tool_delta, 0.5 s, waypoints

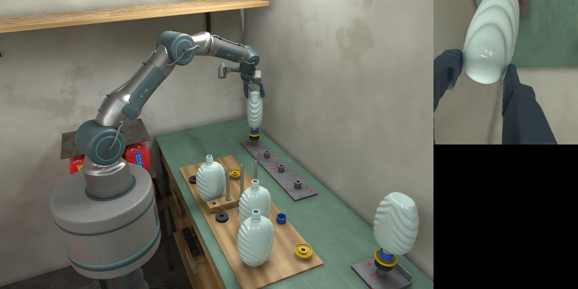R 128 574 1516, 5 86 51, -99 -1 12, 60. Base. Camera 867, -2 49 87, 100 5 0

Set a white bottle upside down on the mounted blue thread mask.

R505500498492500485490 B500500500
